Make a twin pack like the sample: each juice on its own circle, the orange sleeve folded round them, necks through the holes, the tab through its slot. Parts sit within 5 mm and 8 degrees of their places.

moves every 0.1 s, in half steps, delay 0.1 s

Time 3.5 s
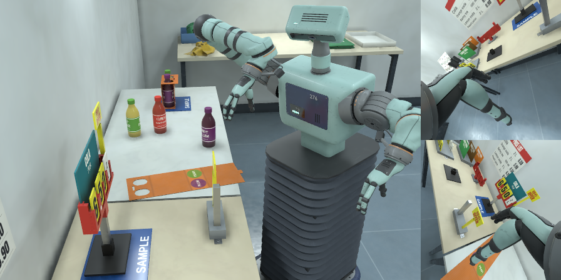C528 R523627533500600500422501438080t513490603i518589604m503590605e496576608 L601652453500600500578500562081t513510603i518411604m503411605e686632487

E390493
E377492
E381492
E402493
E436496
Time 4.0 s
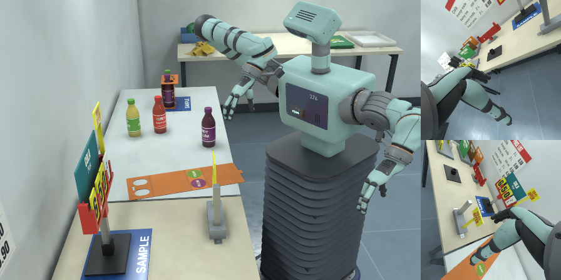C528 R523627533500600500422501438080t513490603i518589604m503590605e496576608 L601652453500600500578500562081t513510603i518411604m503411605e686632487

hold
hold
hold
hold
hold
hold
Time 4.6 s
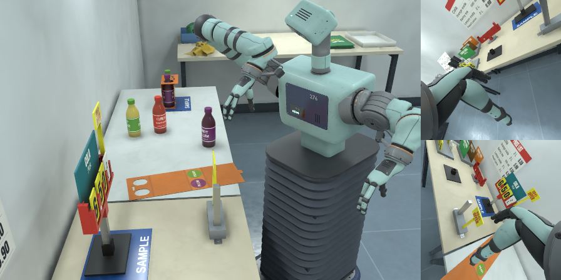C528 R523627533500600500422501438080t513490603i518589604m503590605e496576608 L601652453500600500578500562081t513510603i518411604m503411605e686632487

hold
R503498503500500498500
R507502504499498494500
R517510504499496485500
R528516505502496476500e488516499
R537518507502496467500e484522500
R549518510500494459500e477534501
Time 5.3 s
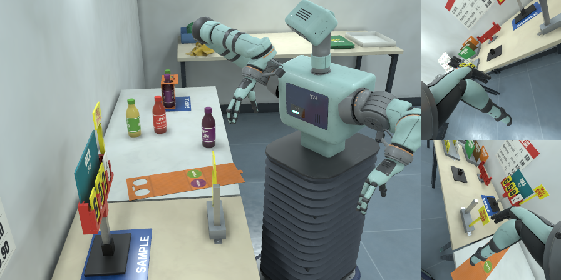C528 R527629534511599501424509436080t513490603i518589604m503590605e494579608 L601652453500600500578500562081t513510603i518411604m503411605e686632487

R559518510500494449500e472542504
R569510513503496439500e470548505
R576498517503498429500e468558506
R580482519502500418500e466566512
R579460521501506410500e467570519
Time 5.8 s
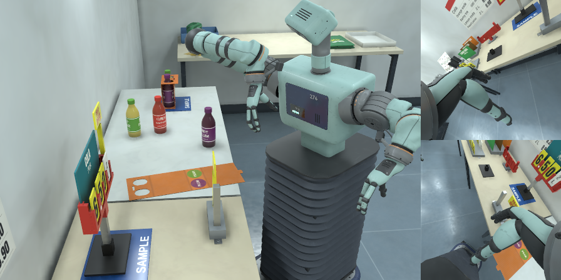C528 R545632536558581504441545434080t513490603i518589604m503590605e487590609 L601652453500600500578500562081t513510603i518411604m503411605e686632487

R569436521503510402500e468578523
R552414517508514393500e469586527
R524394512511520387500e473588533
R489380510514526382500e477594542
R452376505520530377500e482600549
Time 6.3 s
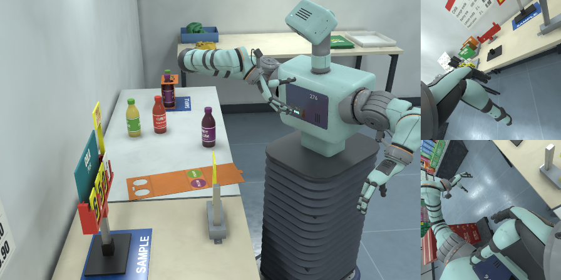C528 R562611540600502495496581441080t513490603i518589604m503590605e479610616 L601652453500600500578500562081t513510603i518411604m503411605e686632487

R409382500525534372500e491598555
R369402499530536369500e499596562
R335432501534536368500e506596567
R312472503539536367500e516592570
R300518511543536368500
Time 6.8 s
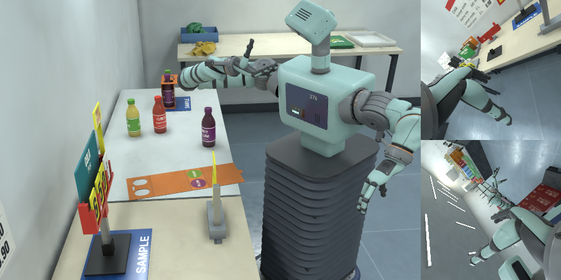C528 R532581538536417456566555449080t513490603i518589604m503590605e477634632 L601652453500600500578500562081t513510603i518411604m503411605e686632487

R305564524546534371500
R322604539549532374500e536568581
R348630558550532378500e542560580
R376648577549530382500e548550580
R408648597546530388500e554538581
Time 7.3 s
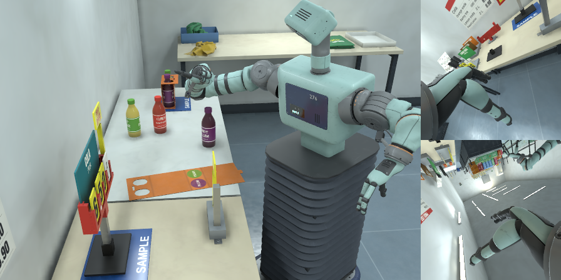C528 R480602545435467431575490434080t513490603i518589604m503590605e486652654 L601652453500600500578500562081t513510603i518411604m503411605e686633487

R437638616542528395500e559528580
R464616629538528404500e561516579
R489594637534526413500e561504577
R509572638532524421500e562492577
R527552632529520431500e560480568
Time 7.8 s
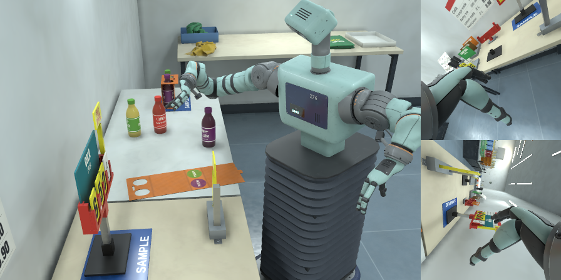C528 R465642581437565457527467410080t513490603i518589604m503590605e506658681 L601652454500600500578500562081t513510603i518411604m503411605e686632487

R541532625527516439500e559474564
R552518614525510447500e554468556
R560506601526508453500e546460548
R559496588524506461500e541460541
R557490578521502466500e539462534
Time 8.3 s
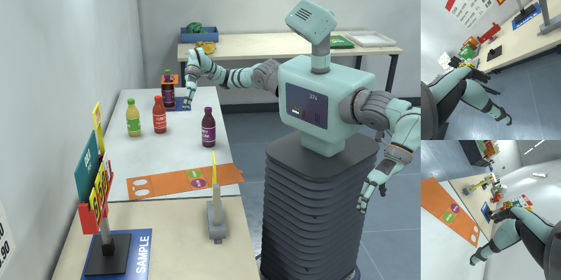C528 R477650610472594480504480402080t513490603i518589604m503590605e518652693 L601652454500600500578500562081t513510603i518411604m503411605e686632486

R554486567519500472500e534464529
R546484555516500477500e529466524
R540482545514498483500e522472518
R533484535512498486500
R525488525509498490500
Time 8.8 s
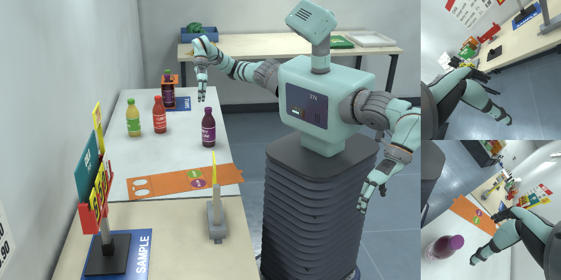C528 R491647627494600495500495400080t513490603i518589604m503590605e527644701 L601652454500600500578500562081t513510603i518411604m503411605e686632486

R517490516506498493500
R508492510503500497500
R503496505
hold
hold
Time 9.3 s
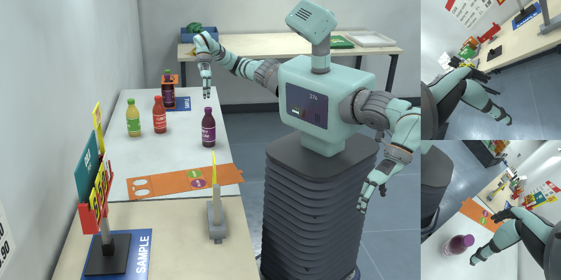C528 R495646631500600500501500400080t513490603i518589604m503590605e530641702 L600652454500600500578500562081t513510603i518411604m503411605e686632486

hold
hold
R504494501
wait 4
Li499500500m500511500
Li497500500m500533492
Li496500500m501548473
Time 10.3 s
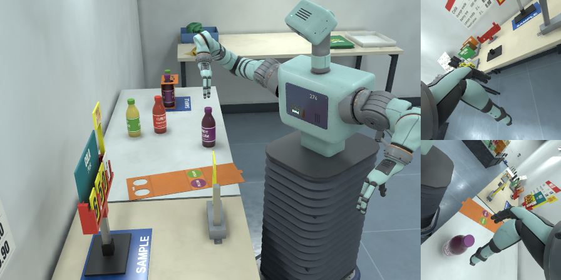C528 R495645631500600500501500400080t513490603i518589604m503590605e530641702 L600652454500600500578500562081t513510603i518411604m503412605e686632486

Li496500500m502540461
Lm502521465
hold
Lm500501493
Lm500501498
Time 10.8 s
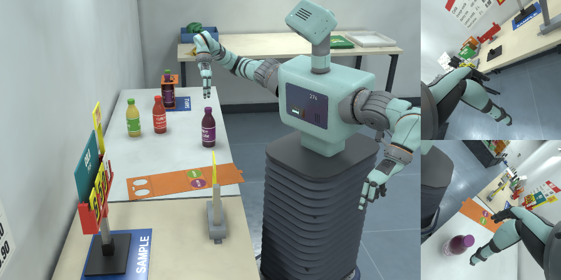C528 R495645631500600500501500400080t513490603i518589604m503590605e530641702 L600652454500600500578500562060t513511603i513412604m505463564e686632486

hold
L500502502501500502500
L497510503503500503500e498518500
L490518508507502506500e493538496
L481526512512504509500e483552492
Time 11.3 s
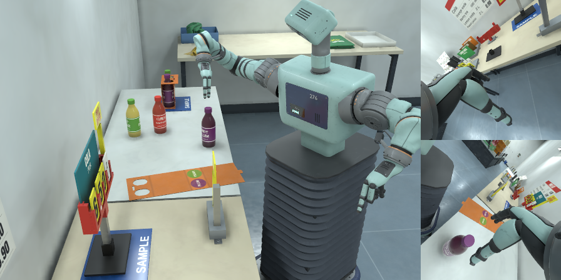C528 R495645631500600500501500400080t513490603i518589604m503590605e530641702 L600654454498600502578500562060t513511603i513412604m505464562e686634486

L467536519516508512500e476564490
L450542529517512514500e464574487
L430542543520518517500e447584483
L409538560522524518500e425590478
L387530582520532517500e403588474
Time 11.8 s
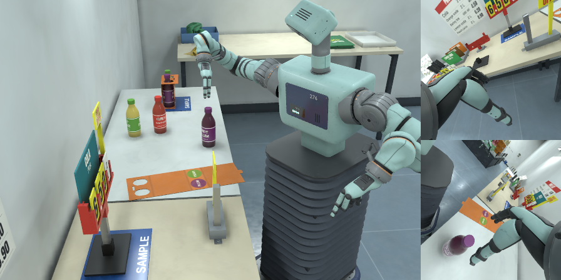C528 R495645631500600500501500400080t513490603i518589604m503590605e530641702 L585665463487597520585501553060t513511603i513412604m505464562e677652483

R500498502 L371518604518542519500e379582472
L363502629514552518500e358570474
L365484654508560516500e341550478
L379468676502564517500e329528485
L402462688494566515500e326506495
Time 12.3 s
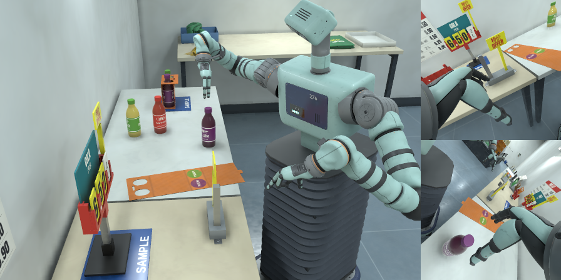C528 R495645631500600500501500400080t513490603i518589604m503590605e530641702 L546666502489592538599511503060t513511603i513412604m505464562e633672475

L428460692487568511500e328486505
L456464687481568510500
L484474673475564510500
L506484652473556510500
L521494627471550507500e395444532
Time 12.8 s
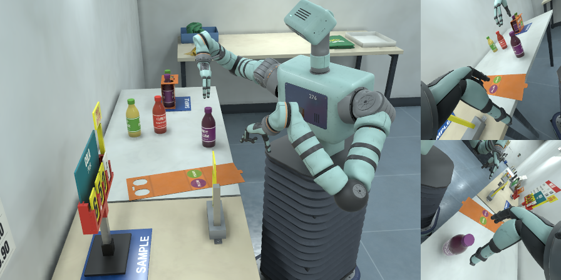C528 R495645632500600500501500400080t513490603i518589604m503590605e530641702 L536660547500597524585512448060t513511603i513412604m505464562e597665477

L527502601474542506500e414444530
L527506575478534505500e435456529
L523508551483524504500e455468526
L516504529489514502500
L509500513496508501500
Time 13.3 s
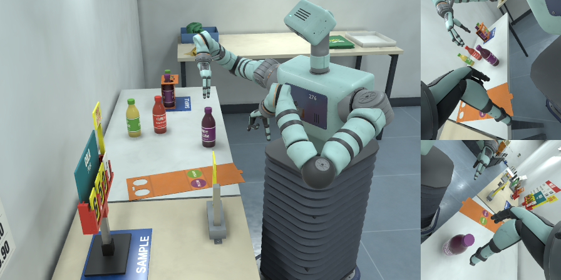C528 R495645632500600500501500400080t513490603i518589604m503590605e530641702 L541662568500600501563501423060t513511603i513412604m505464562e575651486

hold
hold
L502498499
hold
L504496499
hold
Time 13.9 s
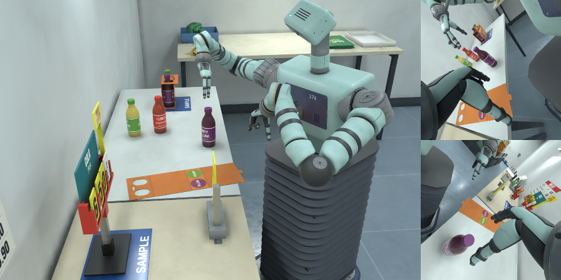C528 R495645632500600500501500400080t513490603i518589604m503590605e530641702 L542662569500600500562500421060t513511603i513412604m505464562e574651487

L504496499
hold
hold
R504506501t500503501i500497501m500497500 L495518505500506500500t500497501i500503501
R504516501t500509501i500491501m500491500 L483542510500514500500t500492501i500508498
R502520499t500512501i500489501m500488500 L476560515500520500500t500489497i500512493
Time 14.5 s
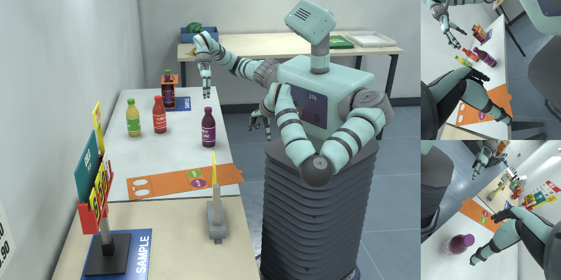C528 R495647632500600500501500400080t513491604i518588605m503588605e531642702 L541665569500600500559500419058t513509604i513414605m505464562e574655488

R502520499t500512500i500488500m500488500 L471570516500524502500t500488493i500512489e514570534
R502518500t500511500i500489500m500488500 L470576515500526502500t500489488i500510488e515570541
R504516501t500504500i500498500m500498500 L469576517500526502500t500490488i500509492e515560541
R504510499t501517499i500489499m500493499 L471572518500524502500t500490492i500503496e511546540
Rt500503500i500497500m500497500 L473566516500522500500t500496496i500503499e507536537
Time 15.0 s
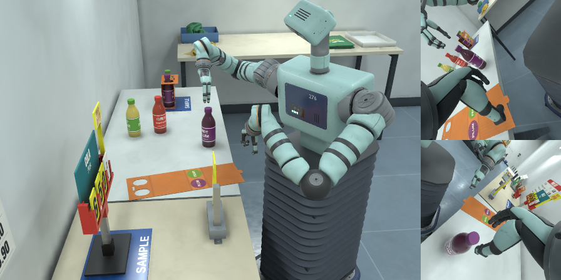C528 R495652632500600500501500400054t513506605i518572606m503573605e532646702 L533683573500600500541500409032t513493594i513432592m505464562e577669496

Rt500512499i500492500m500495500 L479552511500518500500t500497499i500502500
Rt499496500i500502500m500499500 L486534507501512502500t500498500
L495516503500506502500t500492499i501507498m500500498
L500504500500502502500t500499500i500502500m500499500
Rt500497500 Li500499500m500500501
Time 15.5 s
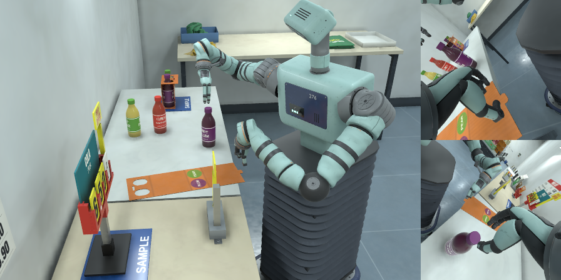C528 R495653632500600500501500400044t513512604i518568605m504569605e532646702 L527696576500600500527500404023t513485591i513436591m505464562e578675503

Lm500500501
hold
hold
Re493516494
R502496500e480538481
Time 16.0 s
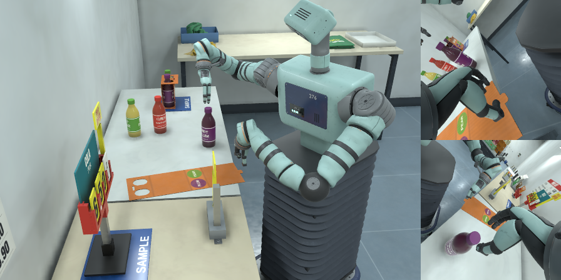C528 R495653632500600500501500400047t512510604i518569605m504570605e532646702 L527696576500600500527500404024t513486591i513435591m505463563e579675503

Re474550473
Re471548468
Re473546469
hold
Re494510492
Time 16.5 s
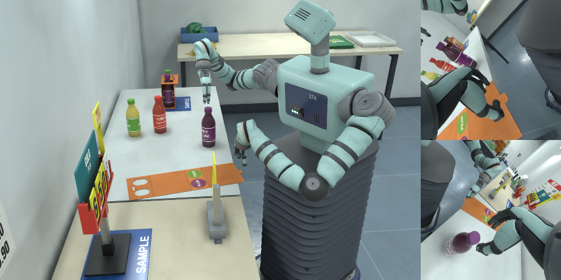C528 R495653632500600500501500400047t512510604i518569605m504570605e526658695 L527696576500600500527500404024t513486591i513435591m505463562e578676503

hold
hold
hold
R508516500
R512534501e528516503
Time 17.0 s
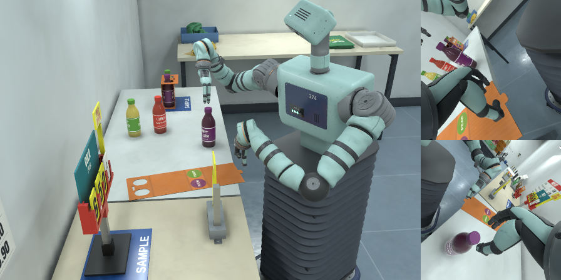C528 R495653632500600500501500400047t512510604i518569605m504570605e525659694 L527696576500600500527500404024t513486591i513435591m505463562e578675503

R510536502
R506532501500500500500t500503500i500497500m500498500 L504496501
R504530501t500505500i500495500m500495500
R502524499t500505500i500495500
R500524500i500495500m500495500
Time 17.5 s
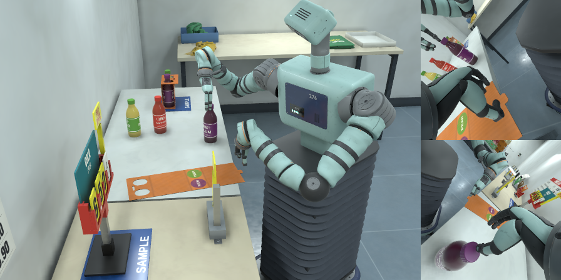C528 R497661632500600501501501400045t512509604i518566605m504567605e531664694 L527696576500600500527500404024t513486591i513435591m505463562e578675503

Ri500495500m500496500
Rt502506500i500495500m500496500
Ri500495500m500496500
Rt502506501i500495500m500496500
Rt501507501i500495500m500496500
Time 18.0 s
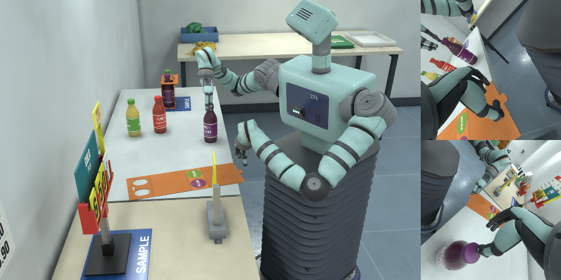C528 R497662632500600503501503400039t511508603i518559605m504560605e531663695 L527696576500600500527500404024t513486591i513435591m505463562e578675503

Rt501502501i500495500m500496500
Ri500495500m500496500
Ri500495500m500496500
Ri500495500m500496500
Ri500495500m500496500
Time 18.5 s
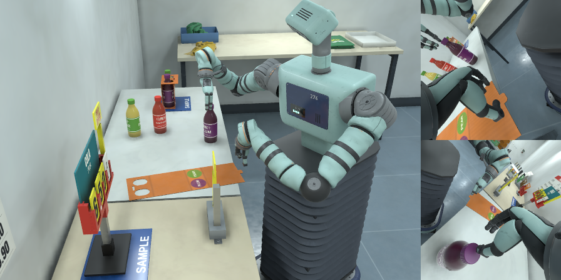C528 R497662631500600504501504400034t511507604i518552605m504555605e531663695 L527696576500600500527500404024t513486591i513435591m505463562e578675503

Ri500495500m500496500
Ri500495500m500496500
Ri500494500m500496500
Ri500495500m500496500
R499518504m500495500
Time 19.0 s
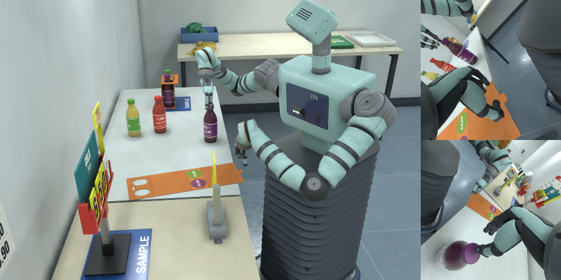C528 R497662632500600504501504400027t511507604i518545606m504549605e531663695 L527696576500600500527500404024t513486591i513435591m505463562e578675503

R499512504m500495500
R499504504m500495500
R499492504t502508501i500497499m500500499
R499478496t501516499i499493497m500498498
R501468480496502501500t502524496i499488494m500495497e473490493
